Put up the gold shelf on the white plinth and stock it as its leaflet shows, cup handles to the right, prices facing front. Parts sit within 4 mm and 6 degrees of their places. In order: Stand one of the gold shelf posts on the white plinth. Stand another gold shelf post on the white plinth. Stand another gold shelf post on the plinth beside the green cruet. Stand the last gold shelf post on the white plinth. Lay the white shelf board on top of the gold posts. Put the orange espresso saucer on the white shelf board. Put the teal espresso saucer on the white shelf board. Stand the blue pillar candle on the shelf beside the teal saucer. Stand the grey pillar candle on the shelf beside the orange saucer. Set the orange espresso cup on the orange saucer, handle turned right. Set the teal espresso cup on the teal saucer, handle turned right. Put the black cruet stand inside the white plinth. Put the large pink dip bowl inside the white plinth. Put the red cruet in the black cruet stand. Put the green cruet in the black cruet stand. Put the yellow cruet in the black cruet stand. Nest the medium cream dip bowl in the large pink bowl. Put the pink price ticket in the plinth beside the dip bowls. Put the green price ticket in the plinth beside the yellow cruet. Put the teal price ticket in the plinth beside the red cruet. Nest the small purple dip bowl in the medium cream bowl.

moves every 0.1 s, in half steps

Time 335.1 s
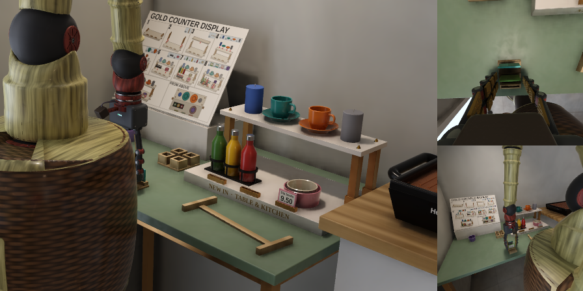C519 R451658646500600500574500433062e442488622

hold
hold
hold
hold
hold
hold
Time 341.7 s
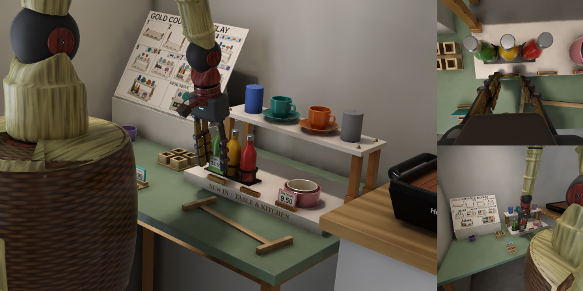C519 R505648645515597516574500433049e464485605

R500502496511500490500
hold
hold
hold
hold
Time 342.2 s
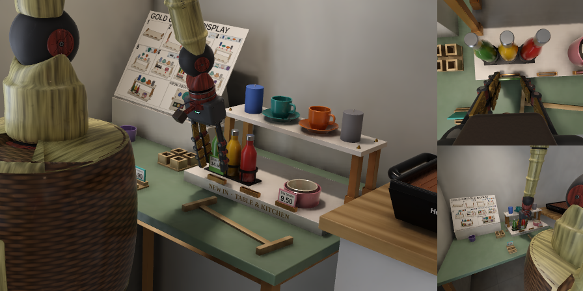C519 R505648645519596521574500433049e458488599

hold
R498496496
hold
R498496496
hold
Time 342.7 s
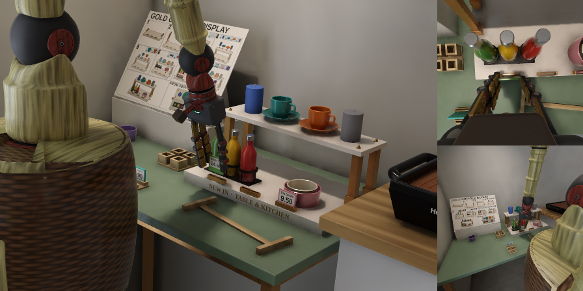C519 R505648645519596521574500433049e458488599

hold
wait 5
R499500497
R501508498
R501518498
R501524498
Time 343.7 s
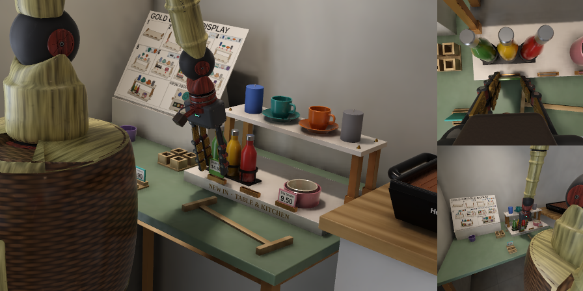C519 R505651645519596521574500433049e459490599

R498526499
R498516499
hold
hold
hold
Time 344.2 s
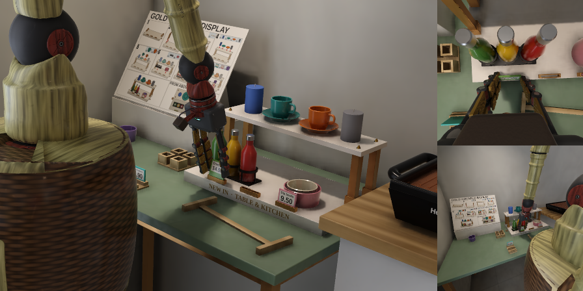C519 R506652646520595522574500433049e458493599

hold
hold
hold
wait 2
R496500495
R498492496
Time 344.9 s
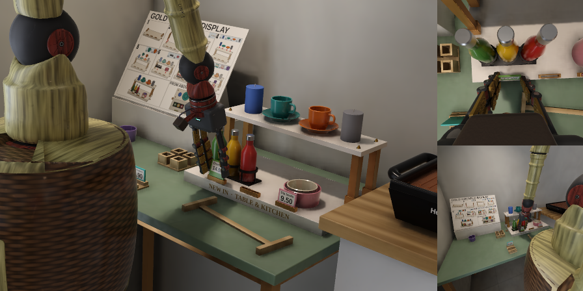C519 R506652645520596522574500433049e458492599

R500490500
hold
hold
hold
hold
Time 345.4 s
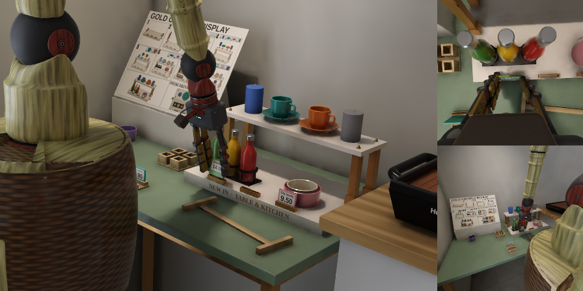C519 R506651646519596521574500433049e459491600

hold
hold
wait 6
R500498500
R502500501
R502502501
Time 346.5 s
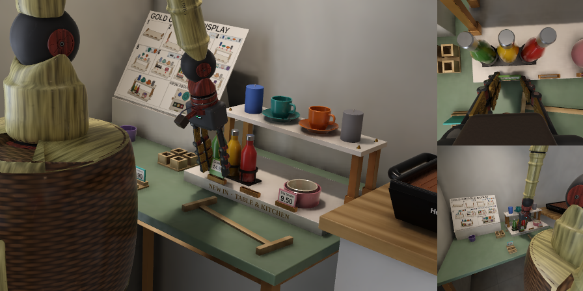C519 R506651646519596521574500433049e460491600

hold
R499500497
R499500497
hold
hold
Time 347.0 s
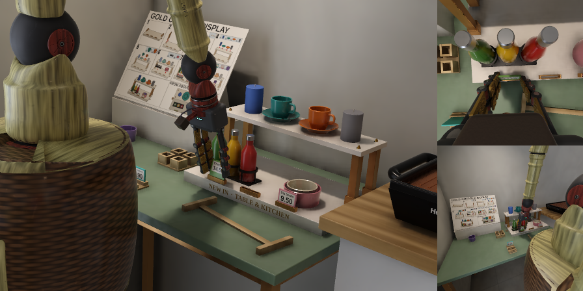C519 R506652646519596521574500433049e460492600

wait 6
R499500497
R499504497
R498504496
R494500494
R492498493
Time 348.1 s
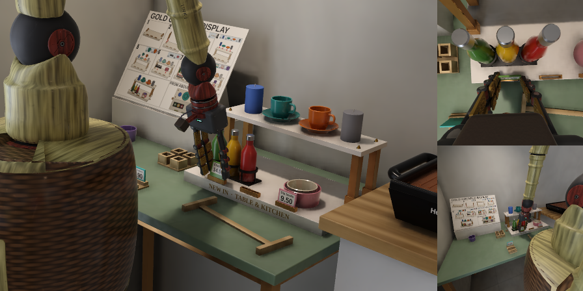C519 R506653646520596521574500433049e459493600

R493500491
R492502490
R492502490
hold
hold
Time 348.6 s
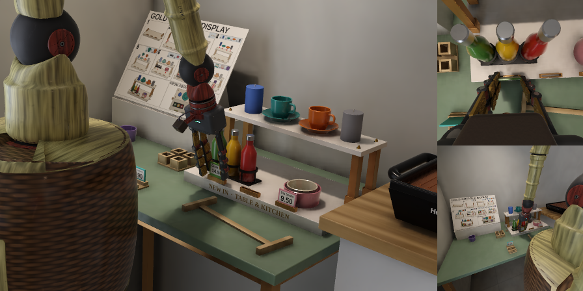C519 R506654645520596521574500433049e458494599

hold
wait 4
R496502495
R496504495
R496506495
R496504495
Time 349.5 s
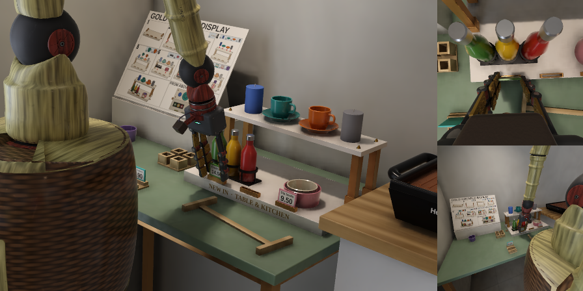C519 R506655645520596521574500433049e458494599

R496502495
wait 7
R496500495499498502513
hold
hold
hold
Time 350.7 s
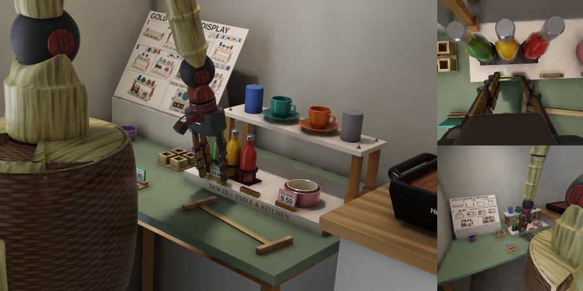C519 R505655645519596521574500433050e458495599

R498498496
hold
hold
hold
hold
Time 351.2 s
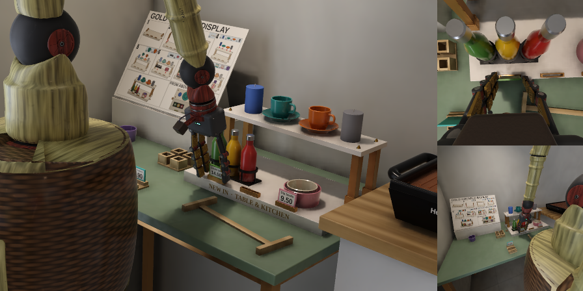C519 R505655645519596521574500433062e459495599

hold
R500492500495500504500
R502490501490500508500
R503490502488500512500
R502494501487500513500
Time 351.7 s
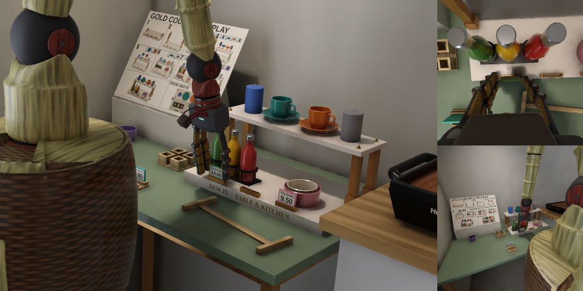C519 R506654646513598515575500433062e467490607

R501490498486500512500
R499490497487500511500
R499490497491500507500
R498494499
hold
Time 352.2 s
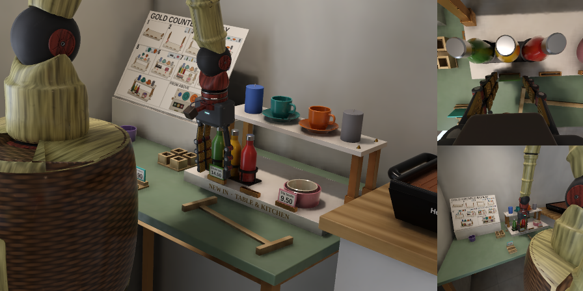C519 R506652646507600507575500433062e472487612

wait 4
R500496500
hold
hold
R498498499
R498498499500500500483
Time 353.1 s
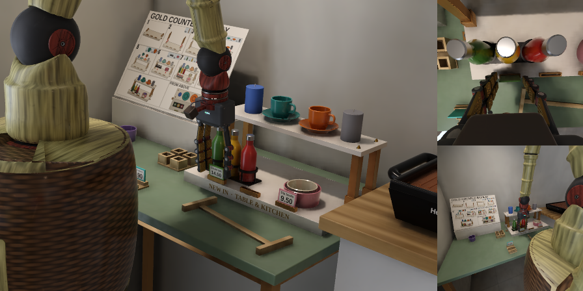C519 R506653646507600507575500433062e472487613

hold
hold
hold
hold
hold
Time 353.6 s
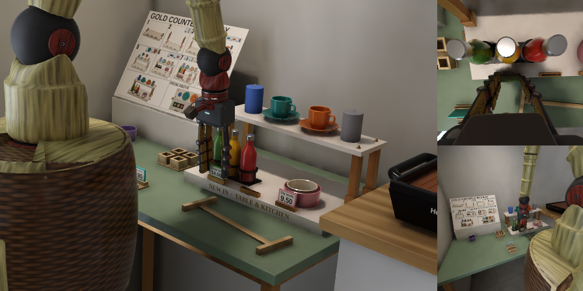C519 R506653646507600507575500433049e472487613

hold
hold
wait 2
R500496500496500502500
R502496501493500508500
R501496503490500508500
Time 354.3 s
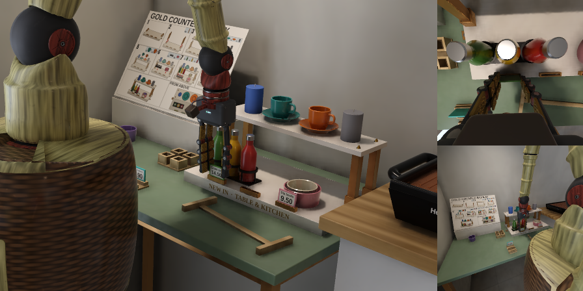C519 R506652646504600505575500433049e473488614

R502498501490500508500
hold
hold
hold
R498496499
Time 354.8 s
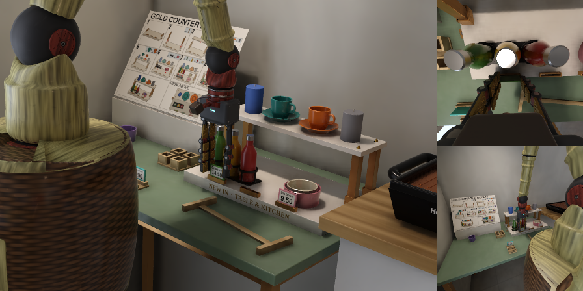C519 R507652646501600500575500433049e474489615

hold
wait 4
R498496499500500500513
hold
hold
hold
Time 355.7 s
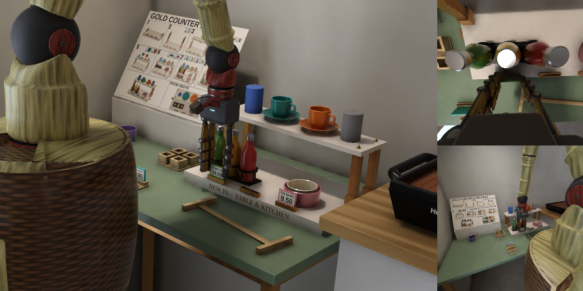C519 R507652647501600500575500433051e474489615

hold
hold
hold
hold
R498476499
